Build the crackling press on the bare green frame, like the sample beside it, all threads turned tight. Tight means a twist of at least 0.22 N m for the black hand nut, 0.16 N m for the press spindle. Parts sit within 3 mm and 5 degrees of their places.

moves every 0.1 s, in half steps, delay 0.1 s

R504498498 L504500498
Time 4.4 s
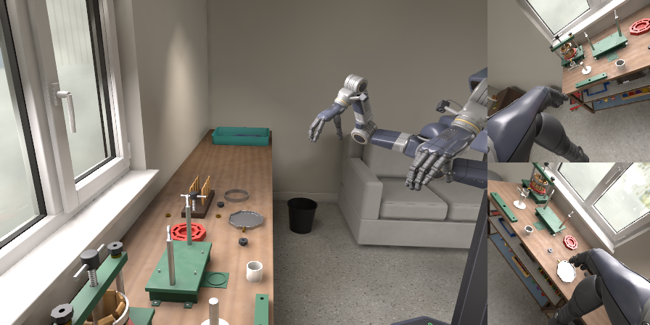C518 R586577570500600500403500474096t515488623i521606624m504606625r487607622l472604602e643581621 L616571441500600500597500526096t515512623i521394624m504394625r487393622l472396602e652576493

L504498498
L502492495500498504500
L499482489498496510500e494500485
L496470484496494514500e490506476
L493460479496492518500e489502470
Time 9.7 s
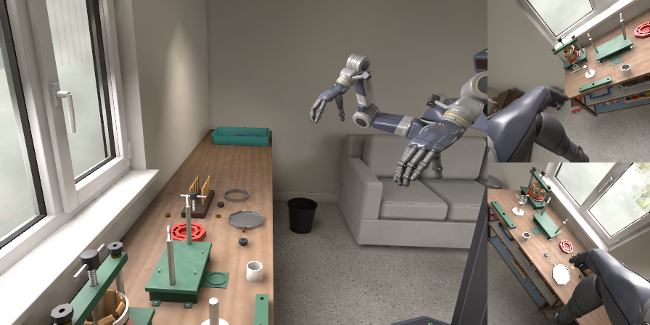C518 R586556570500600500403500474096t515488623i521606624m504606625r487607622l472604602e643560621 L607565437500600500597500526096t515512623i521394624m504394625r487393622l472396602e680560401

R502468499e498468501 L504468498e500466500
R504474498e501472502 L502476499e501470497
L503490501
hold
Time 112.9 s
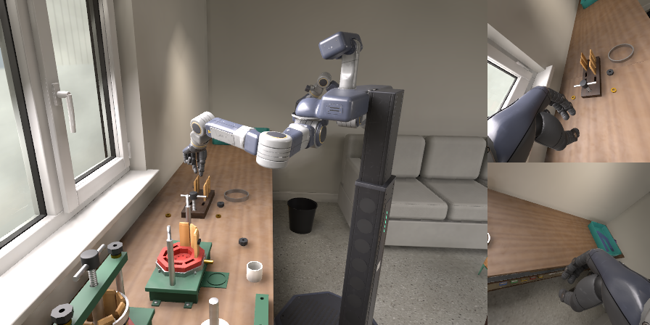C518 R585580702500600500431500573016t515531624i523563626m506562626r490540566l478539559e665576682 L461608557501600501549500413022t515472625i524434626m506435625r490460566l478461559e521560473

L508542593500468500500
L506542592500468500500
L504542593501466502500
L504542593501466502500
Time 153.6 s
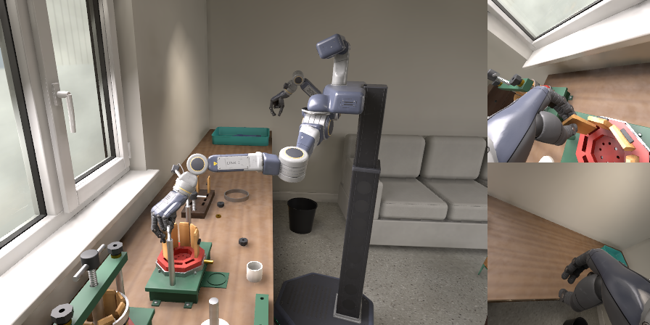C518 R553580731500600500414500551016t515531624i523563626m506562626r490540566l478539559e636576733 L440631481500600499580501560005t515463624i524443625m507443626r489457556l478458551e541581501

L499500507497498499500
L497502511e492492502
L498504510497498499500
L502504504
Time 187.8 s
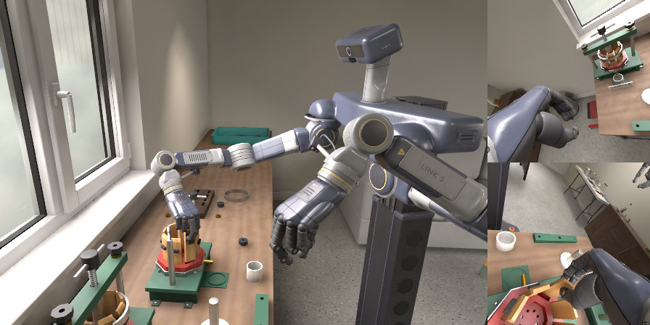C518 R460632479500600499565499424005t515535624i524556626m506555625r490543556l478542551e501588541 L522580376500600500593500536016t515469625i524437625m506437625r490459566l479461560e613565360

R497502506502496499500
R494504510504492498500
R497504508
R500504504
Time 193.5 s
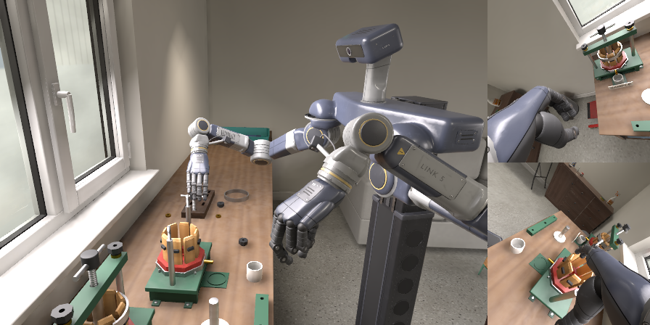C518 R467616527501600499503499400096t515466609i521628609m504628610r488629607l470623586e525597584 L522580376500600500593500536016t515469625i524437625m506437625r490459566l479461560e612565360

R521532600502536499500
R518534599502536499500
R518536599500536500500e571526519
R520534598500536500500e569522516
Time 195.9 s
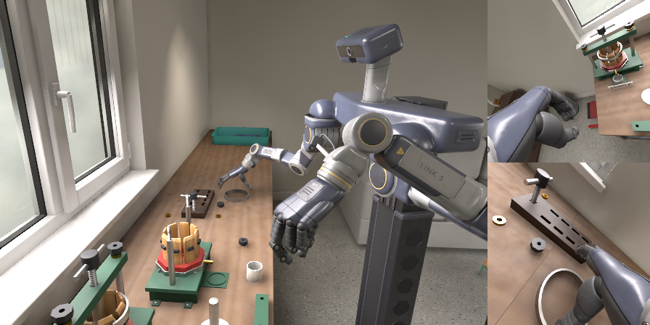C518 R494668654498600499400498506096t515466609i521628609m504628610r488629607l470623586e567610595 L522580376500600500593500536016t515469625i524437625m506437625r490459566l479461560e612565360

R505508518500508500500
R503500505
hold
hold
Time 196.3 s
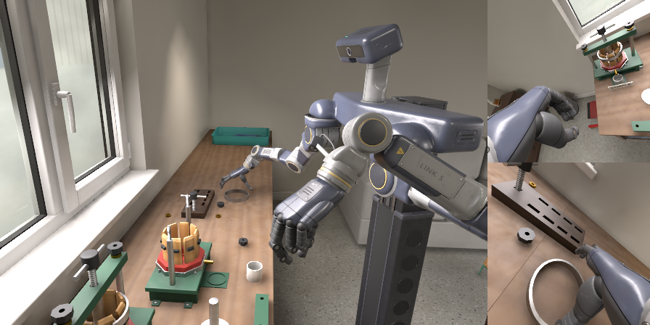C518 R495670659498600500401498513096t515466609i521628609m504628610r488629607l470623586e564608596 L522580376500600500593500536016t515469625i524437625m506437625r490459566l479461560e612565360

hold
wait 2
R501498497
hold
hold
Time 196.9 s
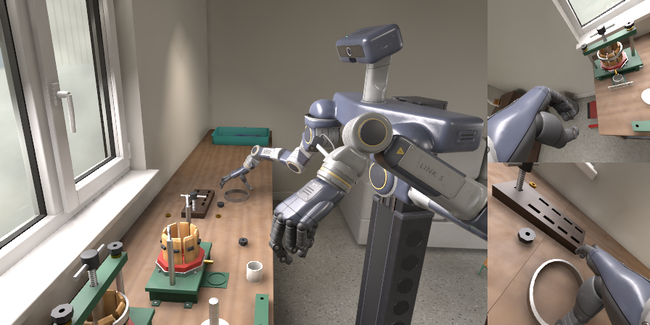C518 R495670659498600500401498513096t515466609i521628609m504628610r488629607l470623586e565608596 L522580376500600500593500536016t515469625i524437625m506437625r490459566l479461560e612565360

hold
R502516499
R500534500
R500538500
R501530502
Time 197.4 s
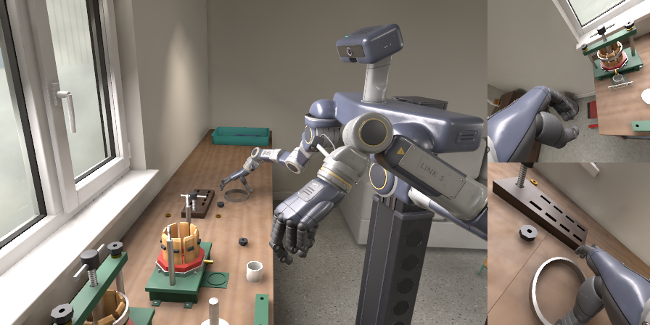C518 R495675659498600500401498513096t515466609i521628609m504628610r488629607l470623586e562608596 L522580376500600500593500536016t515469625i524437625m506437625r490459566l479461560e612565360

R503516501
hold
hold
R502500499t500503503i500494505m500496504r500495504l501496505
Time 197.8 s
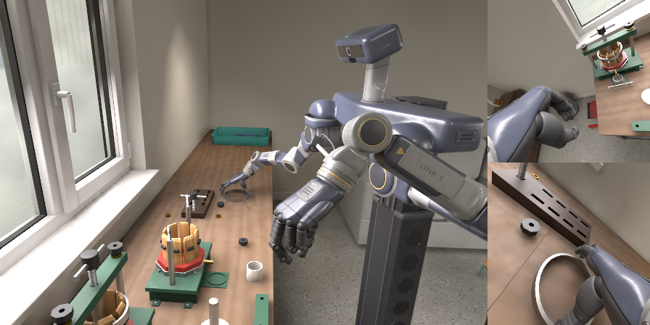C518 R495678659498600500401498513096t515466609i521628609m504628610r488629607l470623586e560608596 L522580376500600500593500536016t515469625i524437625m506437625r490459566l479461560e612565360

Rt500505504i500493505m500495504r500494505
Rt500505504i500493505m500495504r500494504l501495505
Rt500501501i500493505m500495504r500494504l501496504
Rt500498498m500495504r500495504l501496504
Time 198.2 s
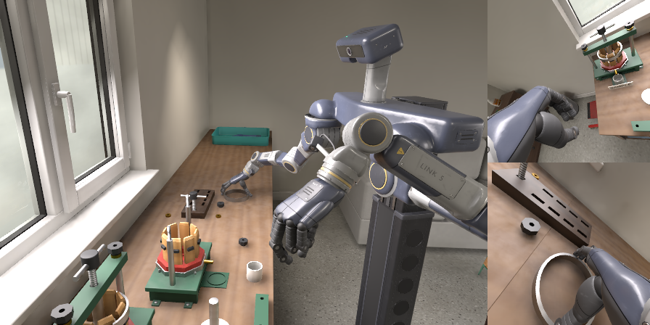C518 R495679659498600500401498513096t515469611i521621614m504623614r488623611l471619591e560608596 L522580376500600500593500536016t515469625i524437625m506437625r490459566l479461560e612565360

Ri500499501m500495504r500496503
Ri500500499m500495503r500495503l500495504
Rm500494503r500495503l500495504
Rt500504502i500495502m500498500r500494504l500495504
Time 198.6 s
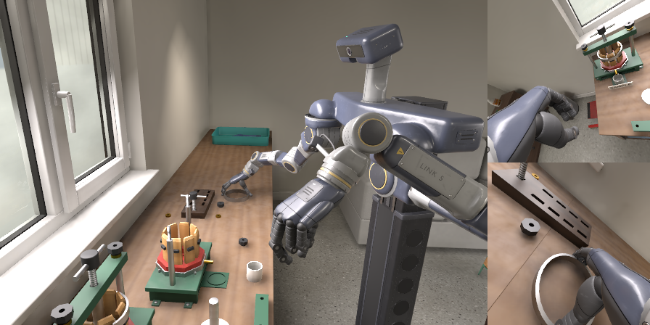C518 R495678659498600500401498513096t515467609i521619616m504618619r488617615l472614595e560608596 L522580376500600500593500536016t515469625i524437625m506437625r490459566l479461560e612565360

Rt500513508i500489505m500496501
Rt501523512i500484506m500493501
Rt500524512i499484506m500491502r500494502
Rm500489502r500492502
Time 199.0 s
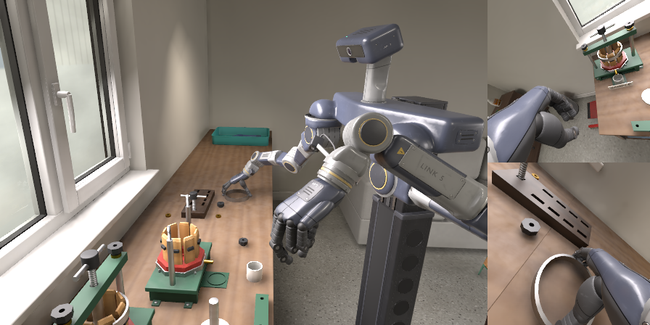C518 R495678659499600500401499513096t517473615i521616618m504616619r488614618l472609599e560608596 L522580376500600500593500536016t515469625i524437625m506437625r490459566l479461560e612565360

R502500499501500502500t497519507i499482506
Rt496519506
R502496499t495518506m501488502r501494502
R502490499t494517505r501493502
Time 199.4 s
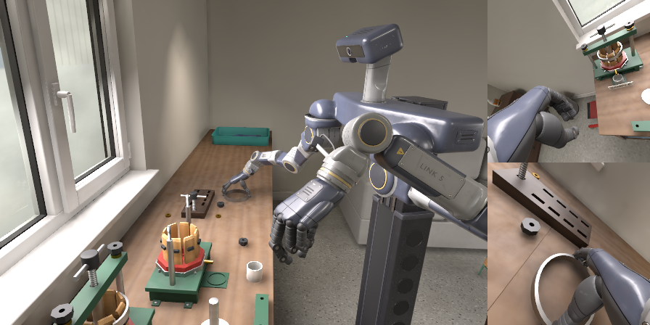C518 R495678659499600500401499513096t518475617i521617618m503616619r487614618l472609599e561608596 L522580376500600500593500536016t515469625i524437625m506437625r490459566l479461560e612565360

R500480500t493516505i500481506
R501472502
R501466502t493514504m502487503r502492503
R502464499
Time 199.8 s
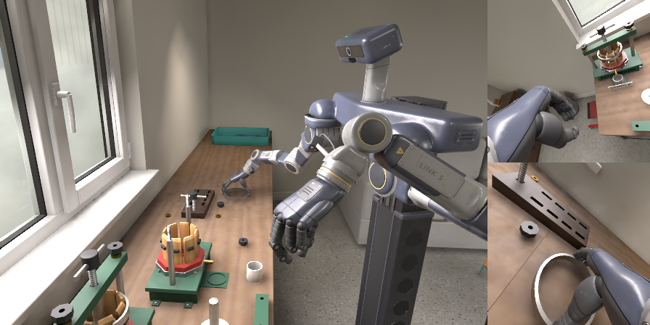C518 R495675659498600500401498513096t517475617i521617618m503617619r487614618l472609599e563609596 L522580376500600500593500536016t515469625i524437625m506437625r490459566l479461560e612565360

R502476499t493513504m502486503e512494505
R502490499
Rt493512503i499480506r501490503
hold
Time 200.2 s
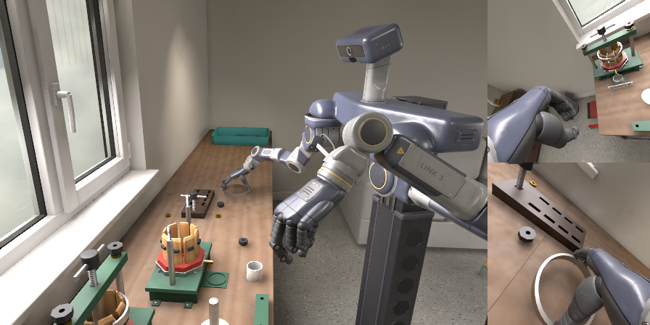C518 R495671659498600500401498513096t516475617i522617618m505617619r488615618l472609599e565608596 L522580376500600500593500536016t515469625i524437625m506437625r490459566l479461560e612565360

R500494496t493511503m501485503
R497482481
R493466461
R488450439500498500500
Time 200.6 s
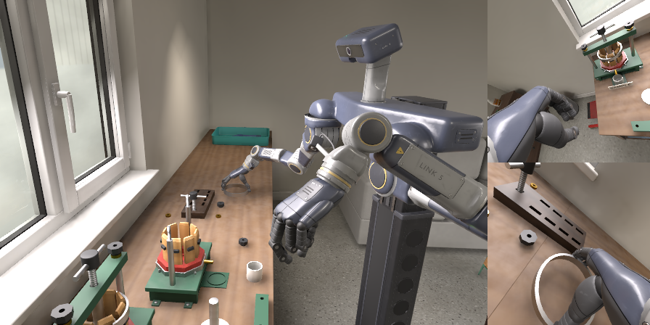C518 R494669657498600500401498513096t515475617i522617617m504617619r488615618l472609599e566609596 L522580376500600500593500536016t515469625i524437625m506437625r490459566l479461560e612565360

R483442421t494510503i498480507m501484504r501489504
R480438411500496500500e520536469
R479438409498494501500e496542459
R478438412t495510503i498479506m501484503r501488504e478542455
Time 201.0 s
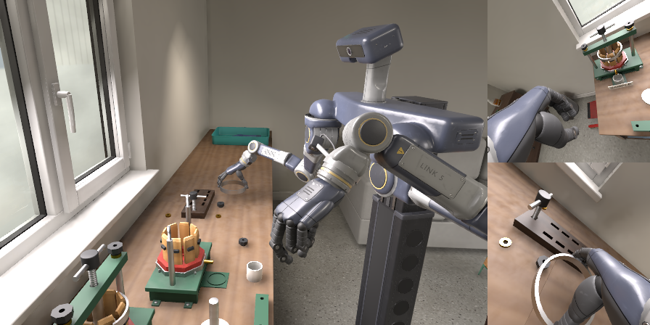C518 R489655637498600500401498510096t515475617i522616618m504617620r488614618l472609599e573619587 L522580376500600500593500536016t515469625i524437625m506437625r490459566l479461560e612565360

R478440412499496498500e472536456
R480442411499496498500e478526466
R481444408e487514480
R478444407498496501500
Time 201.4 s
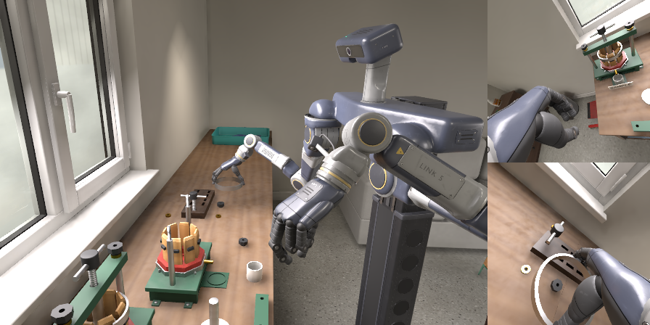C518 R485645619499600500400499509096t517475617i522616618m504616620r488614618l472609599e569625580 L522580376500600500593500536016t515469625i524437625m506437625r490459566l479461560e612565360

R478446407498494501500
R478448407
R478450407499496498500
R479450405499496498500
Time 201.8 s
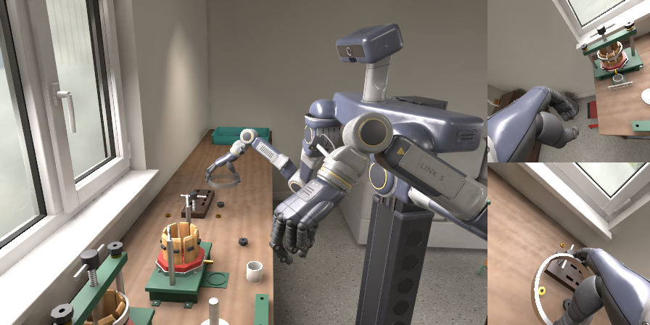C518 R479633599499600499400499506096t517475617i522616618m504616620r488614618l472609599e566626578 L522580376500600500593500536016t515469625i524437625m506437625r490459566l479461560e612565360

R479452405500496500500e473488512
R480454406500496500500e470480520
R480454406497496499500e459478517
R477456406497496499500e448478509
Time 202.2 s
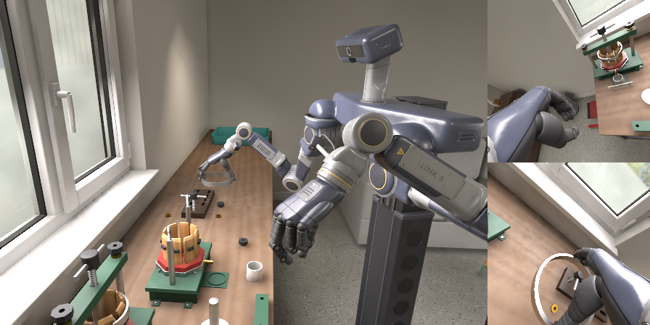C518 R474623578500600499400500503096t517475617i522616618m504616620r488614618l472609599e559624580 L522580376500600500593500536016t515469625i524437625m506437625r490459566l479461560e612565360

R476458404e439476505
R478460403500496500500e435474500
R478460403t494511503m501483503e432470495
R478462403498496501500e428468488
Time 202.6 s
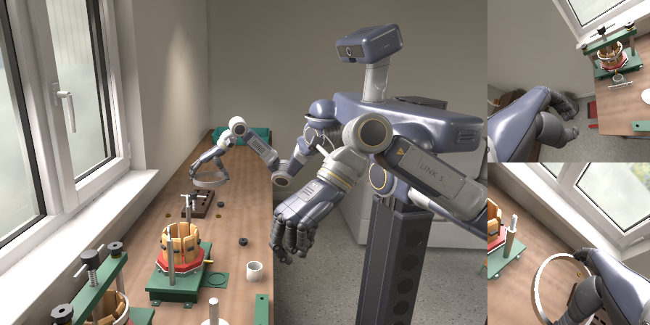C518 R468615556500600499400500501096t517475617i522616618m504616620r488614618l472609599e546618581 L522580376500600500593500536016t515469625i524437625m506437625r490459566l479461560e612565360

R477466401e427466482
R477468401499496498500
R477470401
R477474401498496501500
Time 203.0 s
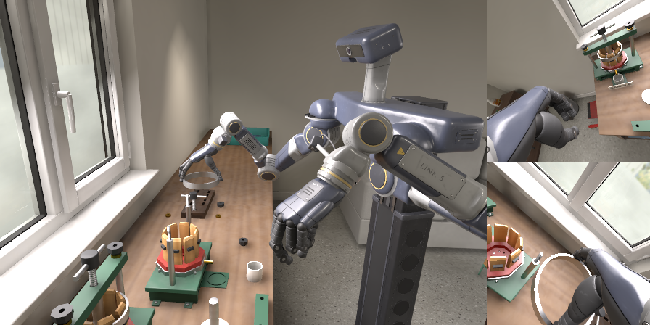C518 R461607531501600498400501498096t517475617i522616618m504616620r488614618l472609599e526608575 L522580376500600500593500536016t515469625i524437625m506437625r490459566l479461560e612565360

R478478398
R478484398e441464448
R476492399
R477504401
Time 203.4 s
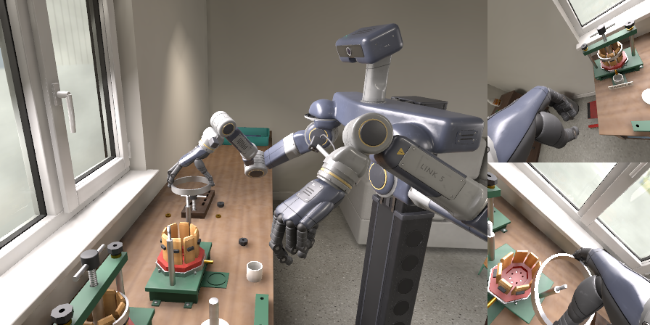C518 R455604508501600498400501497096t517475617i522616618m504616620r488614618l472609599e512601563 L522580376500600500593500536016t515469625i524437625m506437625r490459566l479461560e612565360

R479518405
R482544423
R488568447
R495576473
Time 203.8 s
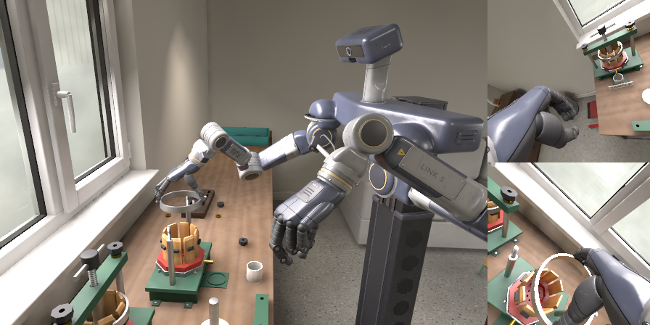C518 R451612491501600498400501497096t517475617i522616618m504616620r488614618l472609599e509601553 L522580375500600500593500536016t515469625i524437625m506437625r490459566l479461560e612565360

R501572493
R502558504t493512503m502484503r502488503
R503542505
R502520504
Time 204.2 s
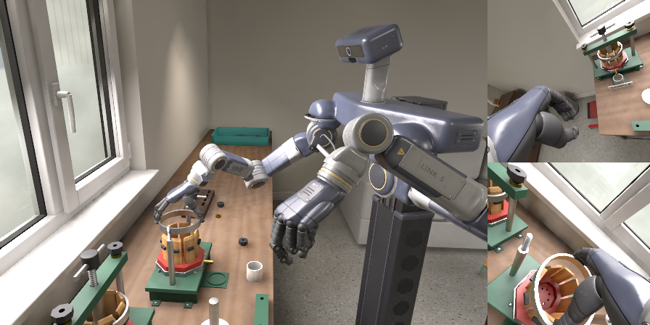C518 R450627489501600498400500497096t517475617i522616618m504616620r488614618l472609599e513609552 L522580376500600500593500536016t515469625i524437625m506437625r490459566l479461560e613565360

hold
hold
hold
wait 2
R505496504
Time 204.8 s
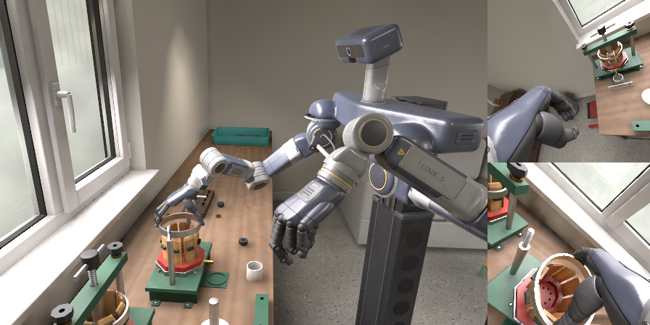C518 R450629489500600498400500496096t517475617i522616618m504616620r488614618l472609599e515611552 L522580376500600500593500536016t515469625i524437625m506437625r490459566l479461560e612565360

hold
Ri498478507m501485503r503487504
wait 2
R501502502
R499508503
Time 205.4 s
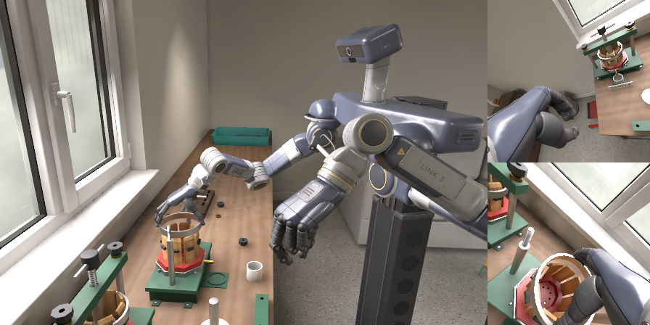C518 R451629489500600498400500496096t517475617i522616618m504616620r489614618l472609599e515611552 L522580376500600500593500536016t515469625i524437625m506437625r490459566l479461560e612565360

R499510503
R498508501502500499500
R500504500
R501502502
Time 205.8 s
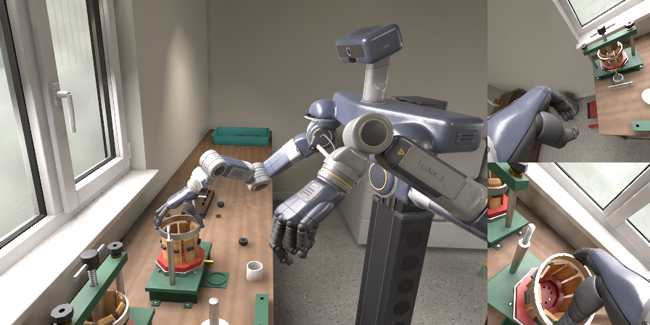C518 R450631489501600498400501497096t517475617i522616618m504616620r489614618l472609599e516611552 L522580376500600500593500536016t515469625i524437625m506437625r490459566l479461560e612565360

R502504504
R502506504
R504508503
R504508503
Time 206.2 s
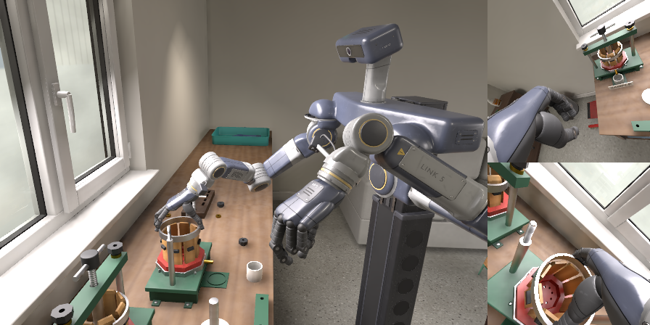C518 R450633489501600499400501496096t517475617i522616618m504616620r489614618l472609599e516612552 L522580376500600500593500536016t515469625i524437625m506437625r490459566l479461560e612565360

R501506502
R501506502
Ri498477507r502487504
hold
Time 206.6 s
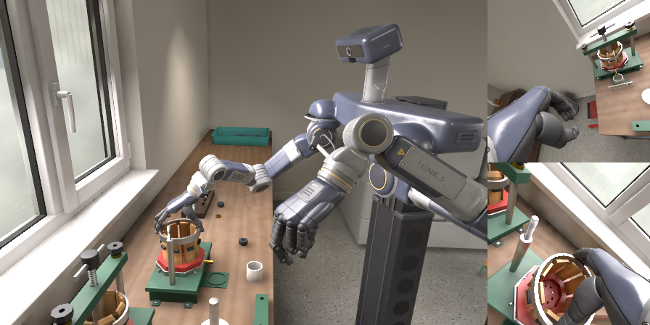C518 R450635489501600499400501496096t517475617i522616618m504616620r489614618l472609599e517613552 L522580376500600500593500536016t515469625i524437625m506437625r490459566l479461560e612565360

hold
R503508501
R503518501
R502518504
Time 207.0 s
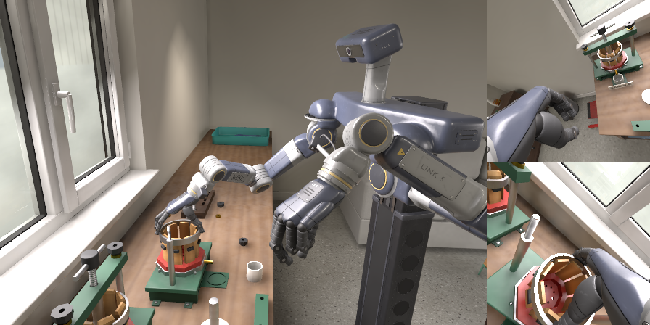C518 R450636489501600499400501496096t517475617i522616618m504616620r489614618l472609599e518614552 L522580376500600500593500536016t515469625i524437625m506437625r490459566l479461560e612565360

R502514504t496512505i499482506m501489502r501491503
R501508502t497503501i500494502m500496501r500497501
Rt499500500i500501500m500501500r500501500l500501499
Rt500499499i500502499m500502499r500502499l500502498
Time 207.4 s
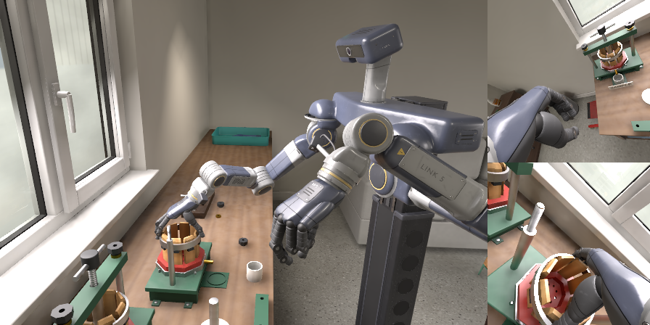C518 R450640489501600499400501497096t517474617i522617617m504617620r488615618l472609599e519615552 L522580376500600500593500536016t515469625i524437625m506437625r490459566l479461560e612565360

Rt502496498i500503498m500503498r500503498l500504497
Rt503495496i500503497m500503496r501503497l500505496
Rt499492491i499508492m500509491r500514488l498513487
Rt496495494r499511490
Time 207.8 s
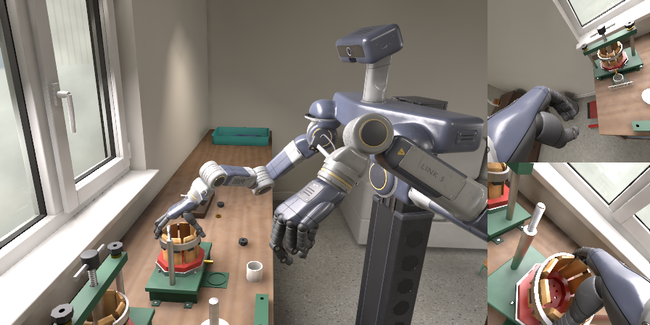C518 R450640489501600499400501496096t519470614i522621615m504620617r489618616l472613596e519615552 L522580376500600500593500536016t515469625i524437625m506437625r490459566l479461560e612565360

Ri499505496r499506494l498508491
Rm500501499r499501499
R502496504
R502482504
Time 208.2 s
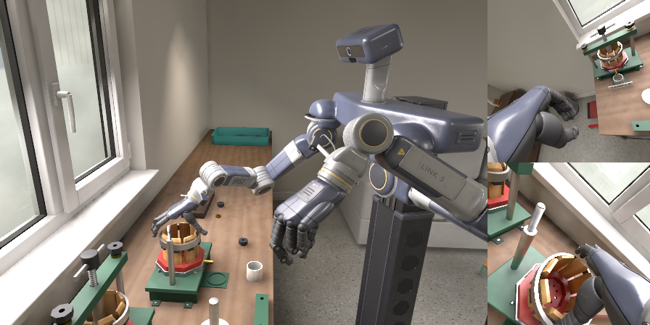C518 R450640489501600499400501496096t515466608i521628609m504628610r488628607l470622588e519615552 L522580376500600500593500536016t515469625i524437625m506437625r490459566l479461560e612565360

R501466502l499502498
R503456501
R503454501
R501460502l500501499e483480502
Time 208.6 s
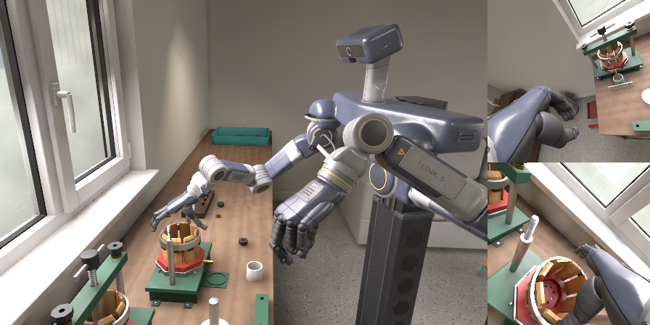C518 R450634489501600499400501496096t515466608i521628609m504628610r487628607l470622587e517613552 L522580376500600500593500536016t515469625i524437625m506437625r490459566l479461560e612565360

R502472504e488484502
R502484504e494492501
hold
hold
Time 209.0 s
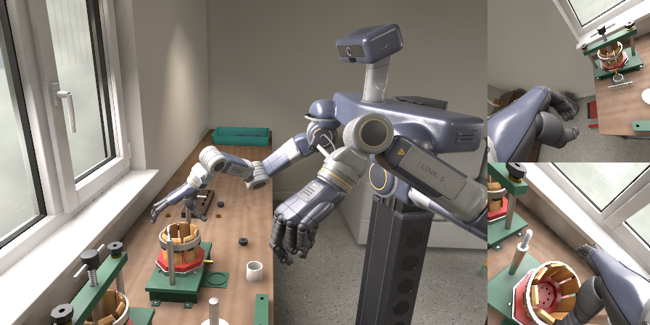C518 R450627489501600499400501496096t515466608i521628609m504628610r487628607l470623586e514610552 L522580376500600500593500536016t515469625i524437625m506437625r490459566l479461560e612565360

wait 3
R501500502
hold
hold
Ri500499500
Rt500502502i500497503m500499501r500498501
Rt501508507i502492507m501494505r500476508l501492508
Rt501515512i502486512m501488510r500436501l503461520
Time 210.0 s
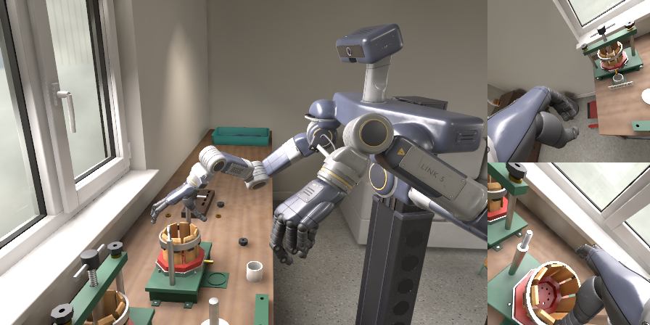C518 R450628489501600499400501496096t515467609i521626611m504627611r487627608l470623586e514610552 L522580376500600500593500536016t515469625i524437625m506437625r490459566l479461560e612565360

Rt498519512i502482512m502484512r502422474l507427505
Rt500515508m501487509r502443455l508428469
Rt500508503i501491504m501490505r502476463l506458457
Rr501494483l502490469
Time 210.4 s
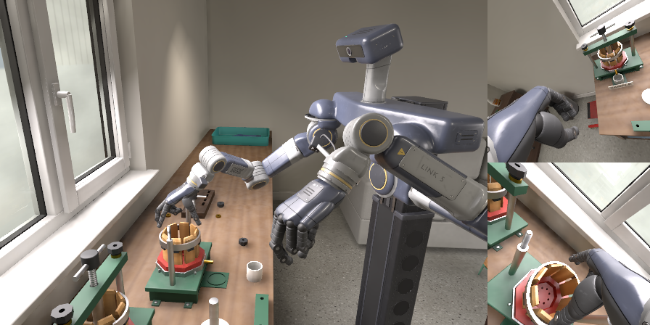C518 R450628489501600499400501497096t515487623i524607624m506609624r489542574l479539571e514610552 L522580376500600500593500536016t515469625i524437625m506437625r490459566l479461560e612565360

Rm500497501r501499495l500499492
R503496501t500508501i500496501m500495500r501500496l500500496
R511480499t500517501i500488501m500487500
R523462492t500516501i500487501m500487500
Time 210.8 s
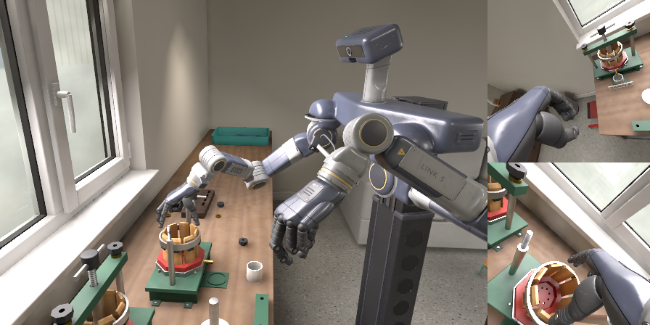C518 R450627489501600499400501497096t515493624i524603625m506604625r490541568l478538561e514610551 L522580376500600500593500536016t515469625i524437625m506437625r490459566l479461560e612565360

R539452475500498500500t500513500i500489499m500487500
R551452455500494500500t500514500i500489499m500487500
R555468437501494502500t500508500i500488500m500488500
R556492425501494502500t500507500i500488500m500488500e485486454
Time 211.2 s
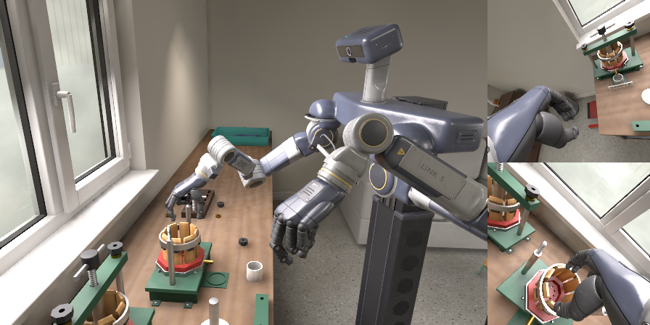C518 R459617481500600499400500494059t515512624i524586625m506586625r490541567l478539560e511607548 L522580376500600500593500536016t515469625i524437625m506437625r490459566l479461560e612565360

R552512418502492499500t500504500i500494500m500495500
R546524419502492499500i500496500m500496500
R542536421500494500500t500505500i500497500m500498500r500500499l501500499
R538544421498494501500t500501500i500499500l501500500
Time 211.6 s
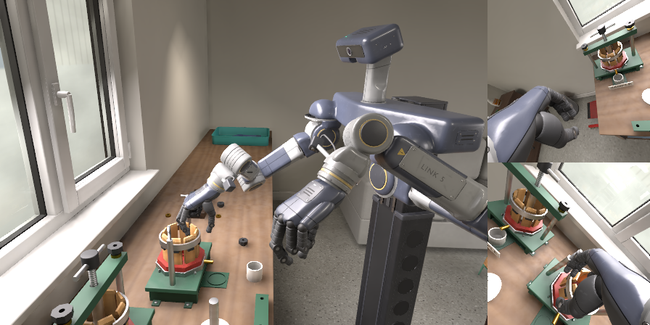C518 R470622461500600500401500488044t515518624i524576625m506577625r490541566l479539560e509606533 L522580376500600500593500536016t515469625i524437625m506437625r490459566l479461560e612565360

R534550423t500505500i500497500m500497500l500501499
R532554427t500499500i500501500m500500501l500501500e510502450
R528556429500500500500t500498500m500501500
R525554432m500501500l500500501
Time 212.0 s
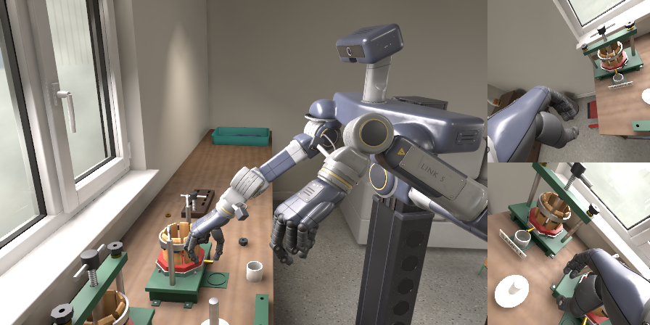C518 R477634443500600500401500487042t515519624i524576625m506576626r490541566l479540559e512607522 L522580376500600500593500536016t515469625i524437625m506437625r490459566l479461560e612565360

R521552441
R516544453
R512534467
R510524477
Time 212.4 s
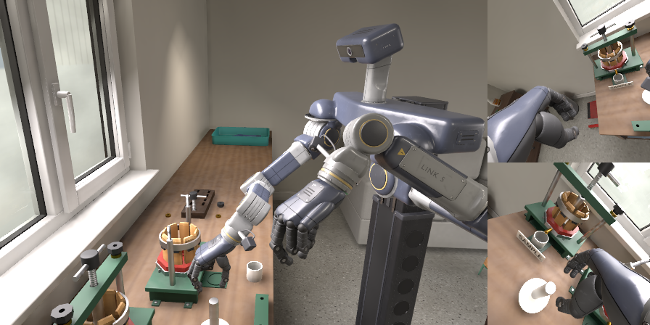C518 R480643432500600501401500486044t515517624i524576625m506576625r490541566l479539560e514608514 L522580376500600500593500536016t515469625i524437625m506437625r490459566l479461560e612565360

R505512488
hold
hold
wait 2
R504512503
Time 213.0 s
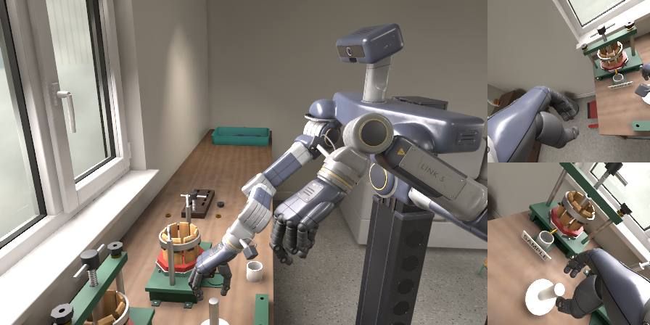C518 R481646430500600500401500487044t515517624i524576625m506576625r490541566l479539560e516608511 L522580376500600500593500536016t515469625i524437625m506437625r490459566l479461560e612565360

R504526503
R505532504
R505532504
R504530503e502504504
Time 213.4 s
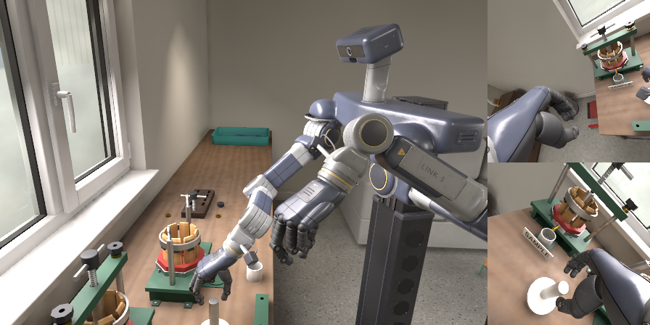C518 R481651430500600500401500486044t515517624i524576625m506576625r490541566l479539560e517610512 L522580376500600500593500536016t515469625i524437625m506437625r490459566l479461560e612565360

R502522504
R500510504
hold
hold
